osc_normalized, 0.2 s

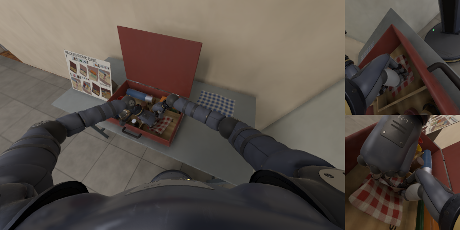R 541 68 42, -5 -2 -100, 50 87 -4, 0, tips 14 40 125, 25 49 125, 6 50 126, -10 43 56, -22 42 51. L 468 125 49, 14 3 -99, 43 90 9, 0, tips 14 -42 123, 25 -48 125, 6 -42 123, -10 -43 56, -22 -42 51. Base. Head -3 58. Camera 119 -4 726, 53 -3 -85, -5 -100 0

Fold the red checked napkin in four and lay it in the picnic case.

[0.008, 0.018, -0.021, -0.006, 0.000, 0.000, 1.00, 0.000, 0.000, 0.000, 0.000, 0.000, 0.000, 0.000, 0.000, 0.000, 0.000, 0.000, 0.000, 0.000, 0.000, 0.000, 0.009, 0.015, -0.029, 0.011, -0.009, 0.005, 0.99, 0.000, 0.000, 0.000, 0.000, 0.000, 0.000, 0.000, 0.000, 0.000, 0.000, 0.000, 0.000, 0.000, 0.000, 0.000, 0.000, 0.000, 0.000, 0.000, 0.000]
